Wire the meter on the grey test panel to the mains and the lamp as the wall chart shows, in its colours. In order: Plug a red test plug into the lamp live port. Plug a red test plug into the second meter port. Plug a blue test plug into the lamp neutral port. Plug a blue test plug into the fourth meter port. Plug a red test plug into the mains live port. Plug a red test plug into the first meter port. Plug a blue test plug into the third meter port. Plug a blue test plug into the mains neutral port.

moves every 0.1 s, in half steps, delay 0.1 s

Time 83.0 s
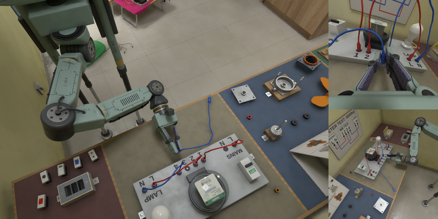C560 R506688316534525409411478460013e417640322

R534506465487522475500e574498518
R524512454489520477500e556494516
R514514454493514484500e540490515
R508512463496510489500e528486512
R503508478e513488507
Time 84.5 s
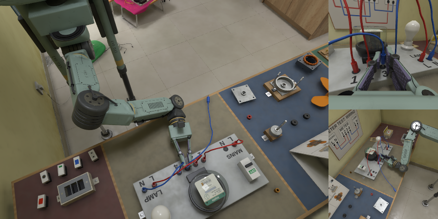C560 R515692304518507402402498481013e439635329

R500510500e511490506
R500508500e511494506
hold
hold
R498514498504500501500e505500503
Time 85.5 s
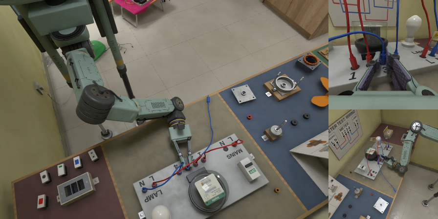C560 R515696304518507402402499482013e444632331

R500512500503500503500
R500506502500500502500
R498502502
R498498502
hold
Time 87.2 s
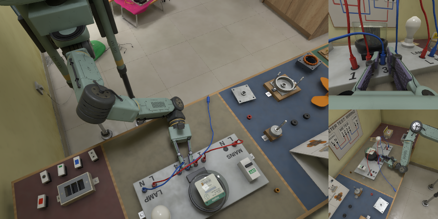C560 R514695305518507402402498482021e444631332

R496484548512502501500
R498474557524504501500
R497470559534506501500
R500470557539508500500e480472500
R504472556539508500500
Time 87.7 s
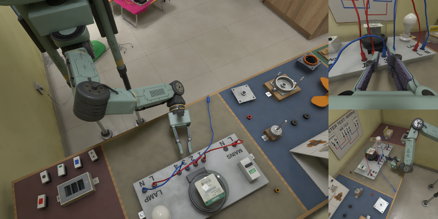C560 R514690318516526405401501484021e442627332

R510476557539508500500
R516482559541508501500
R522490560541508501500
R531500562539506500500e521506507
R537504565539506500500e531490517
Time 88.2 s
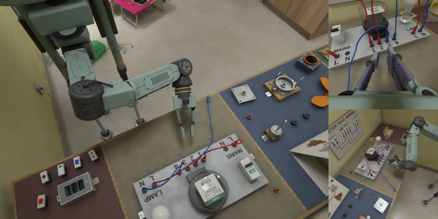C560 R517685333509558419400505492021e440625332

R538506568539508500500e533494517
R540506568541508501503
R540508568541506501500
R541508566539506500500e528512512
R540508568539506500500e531500519
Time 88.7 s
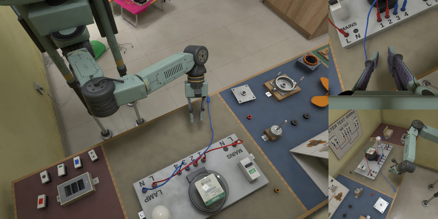C560 R528687351505583444400506501024e449627335

R540504568539506498500e529508517
R540504568541506499500
R538506568541508501500
R539508566539508500500
R540508568539506500500
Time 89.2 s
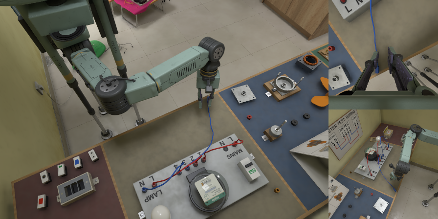C560 R539688370501598479401503510024e459633340

R534520559539506498500
R526532549537506500500
R515540526529504500500
R506538510518502500500
R500524500509502498500
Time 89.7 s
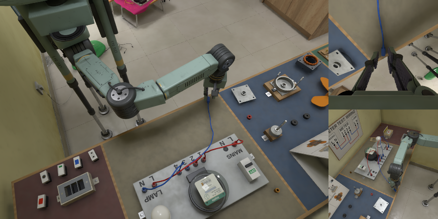C560 R545695381501600506401500514024e462642341

hold
hold
R500500500
R500502500
R500510500502498500500
R500520498
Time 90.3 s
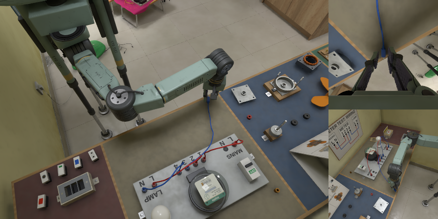C560 R545697381502600508401500515024e461645340

R498530498500496500500
R498534498
R500528500500498500500
R500520500
R500510500
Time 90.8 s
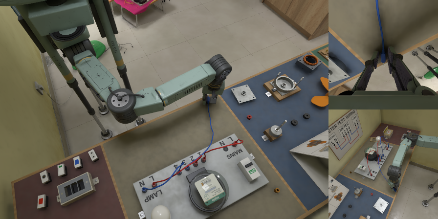C560 R545704380501600509401500513024e461649339

R500506500500500500476
hold
hold
hold
hold
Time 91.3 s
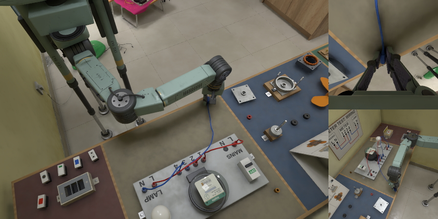C560 R545705380501600509401500513014e461649340

hold
hold
hold
R503488497494498499500
R502474492484496497500
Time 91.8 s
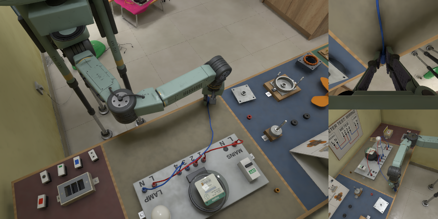C560 R545705380501600509401500512013e461649340

R502462482474492496500
R502462472466490495500
R504464464462490494500
R504468462462488494500
R502472462462488496500
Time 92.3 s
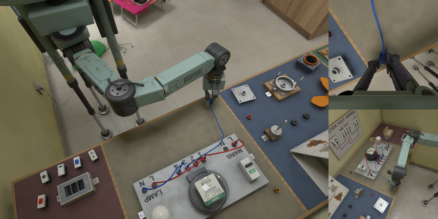C560 R546696374506598482400507504013e462638341

R502476462462490496500
R505478458461490493500
R504482456461488493500
R504488456462488494500
R504492454462490494500
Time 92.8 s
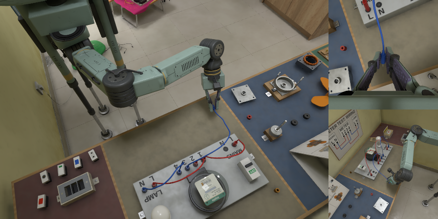C560 R547690362515584448401511489013e462627344

R504494454462490494500
R504496454462488494500
R504496452461488493500
R504498454462488494500
R506498454462490494500
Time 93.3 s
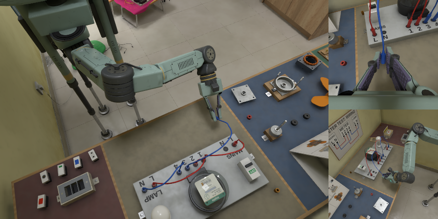C560 R547689350524563427403510477013e462624345

R506498454462490494500
R504496454461488493500
R504496454462488494500
R504498452462488494500
R507500450462490494500
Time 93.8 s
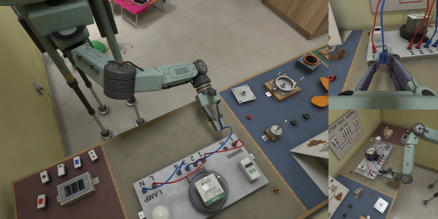C560 R549688338535534413407505464013e463623346

R514506446466490495500
R521512443472492496500
R521514451480494496500
R517512461488496497500
R511506480
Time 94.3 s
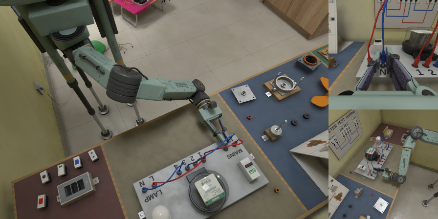C560 R553690325542510410410499457013e465627346

hold
R500500500500500500500
R498500500
hold
hold
R500502500498500500500
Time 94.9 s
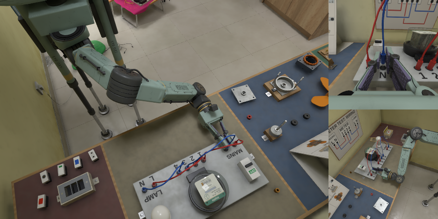C560 R554691323543509410410498457013e465629346

R500506502
R498510502
R500510500
R500510500
R500510500
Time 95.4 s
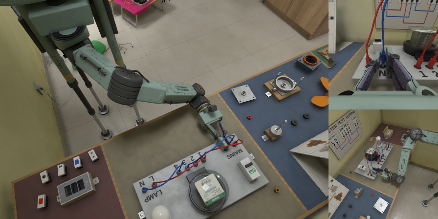C560 R553693323543508410410498457013e465630346

R500508500
hold
hold
R500514500502500502500
R500522498503500503500
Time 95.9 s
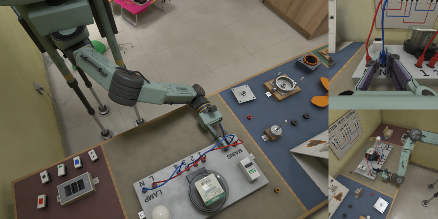C560 R554693323543507410410498457013e466631346

R500528498505500503500e504508501
R500530498507500504500e504508501
hold
hold
R498514500502498502500
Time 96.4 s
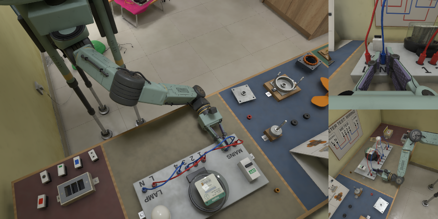C560 R554696323543508410410499457013e467632346

R498506502498498502500
R498502502
R500498500
R500496500
hold
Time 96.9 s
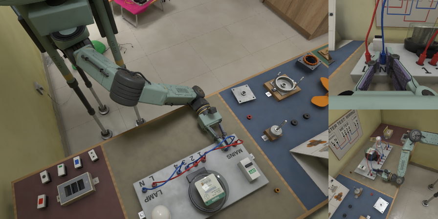C560 R554696323543508410410498456013e466632346

hold
R498496500500500500510
R498496500500500500508
hold
R500502502
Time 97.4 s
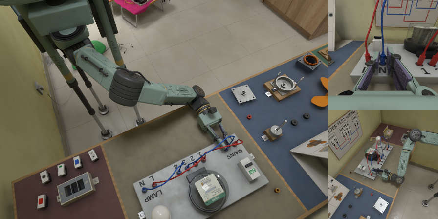C560 R553695323543508410410498456021e466631346

hold
hold
hold
R495498511
R489494524500500500507
R481482539504500501500
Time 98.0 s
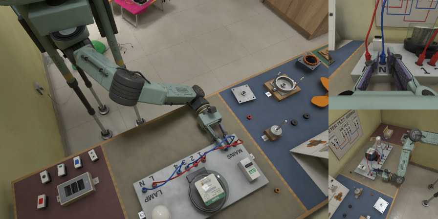C560 R553695323543508410410498456021e466631346

R477468548511500505522
R474448554518502510500e477438503
R473436556524502513523e467430501
R476434554526500512500e458452487
R477440548526500512511e457470480
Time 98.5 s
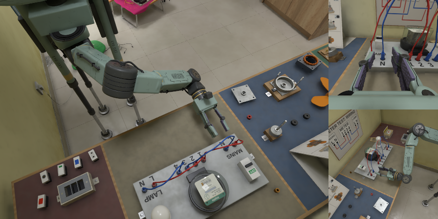C560 R547685336542521412410497456049e462620347

R482454535520502511500e469480485
R489468522513502507500e484494490
R495486511e493504492
hold
hold
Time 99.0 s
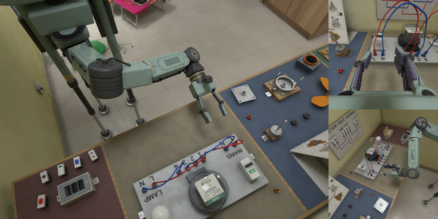C560 R543675344540537416410498456060e455616343

hold
hold
hold
hold
hold
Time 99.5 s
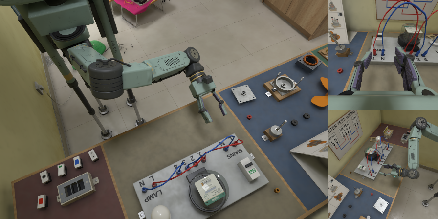C560 R543675344540537416410498456060e455617343

hold
hold
hold
hold
hold
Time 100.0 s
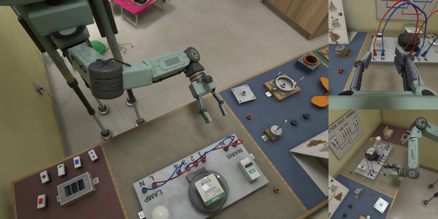C560 R543675344540537416410498456060e455617343

done
